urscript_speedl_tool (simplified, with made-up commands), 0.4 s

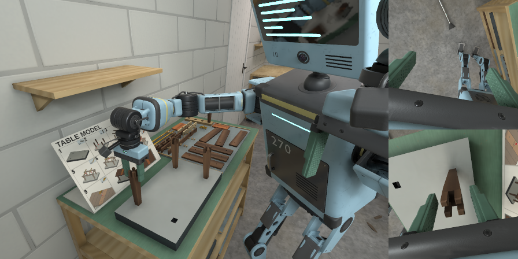R -202 447 569, 0 100 0, -89 0 46, 51. L 201 181 194, 0 100 0, -40 0 92, 110. Base. Camera 621, 1 43 90, 100 -1 0

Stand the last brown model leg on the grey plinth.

right: speedl(in_tool([-0.007, 0.001, -0.068, 0.00, 0.00, 0.00]), a=5)
right: rq_move(138)
left: speedl(in_tool([0.000, 0.000, 0.000, 0.00, 0.00, 0.00]), a=5)
left: rq_move(0)
set_base([0.000, 0.000, 0.000])
